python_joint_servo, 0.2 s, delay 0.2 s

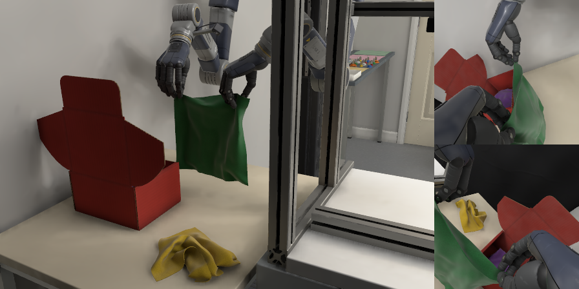R joints 6 18 -13 111 8 -87 -4, 498 -133 278, 9 2 -100, 96 25 9, 0, tips 16 42 123, 21 56 125, 4 56 124, -13 53 122, -28 55 110. L joints -3 34 -2 86 41 -99 -47, 499 50 275, -5 -12 -99, -38 92 -9, 0, tips 15 -43 122, 20 -56 125, 4 -57 124, -13 -54 122, -28 -56 109. Torso joints 742. Base. Camera 1452 559 549, -81 -49 -34, -51 86 -3
right.servo_j([0.098, 0.317, -0.232, 1.939, 0.143, -1.510, -0.062])
right.gripper.move(0.000)
right.move_thumb(0.016, 0.042, 0.123)
right.move_index(0.021, 0.056, 0.125)
right.move_middle(0.004, 0.056, 0.124)
right.move_ring(-0.013, 0.053, 0.122)
right.move_little(-0.028, 0.055, 0.110)
left.servo_j([-0.044, 0.587, -0.027, 1.509, 0.715, -1.735, -0.827])
left.gripper.move(0.000)
left.move_thumb(0.015, -0.043, 0.122)
left.move_index(0.020, -0.056, 0.125)
left.move_middle(0.004, -0.057, 0.124)
left.move_ring(-0.013, -0.054, 0.122)
left.move_little(-0.028, -0.056, 0.109)
torso.move(0.742)
base.move(0.000, 0.000, 0.000)

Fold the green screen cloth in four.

right.servo_j([0.098, 0.317, -0.231, 1.938, 0.144, -1.508, -0.062])
right.move_thumb(0.016, 0.045, 0.122)
right.move_index(0.021, 0.054, 0.124)
right.move_middle(0.004, 0.055, 0.124)
right.move_little(-0.028, 0.056, 0.110)
left.servo_j([-0.042, 0.587, -0.026, 1.509, 0.715, -1.735, -0.828])
left.move_thumb(0.016, -0.044, 0.121)
left.move_index(0.020, -0.055, 0.124)
left.move_middle(0.004, -0.058, 0.124)
left.move_ring(-0.013, -0.055, 0.122)
left.move_little(-0.028, -0.056, 0.110)
